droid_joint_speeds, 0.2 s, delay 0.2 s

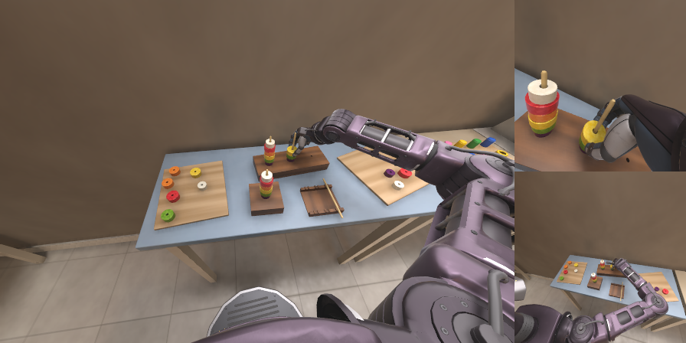R joints 75 66 -79 106 62 -53 62, 546 -238 947, 6 32 -95, 99 -16 1, 30, tips 13 17 105, 20 60 105, 5 58 105, -8 35 50, -18 34 45. Torso joints 639. Base. Camera 127 -19 1357, 64 -13 -76, -20 -98 0

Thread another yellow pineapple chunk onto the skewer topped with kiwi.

[0.00, 0.00, 0.00, 0.00, 0.00, 0.00, 0.00, 0.51, 0.000, -0.025, 0.001, 0.001, 0.022, 0.001, 0.000, 0.023, 0.001, 0.000, 0.000, 0.000, 0.000, 0.000, 0.000, 0.000, 0.000, 0.000, 0.00]
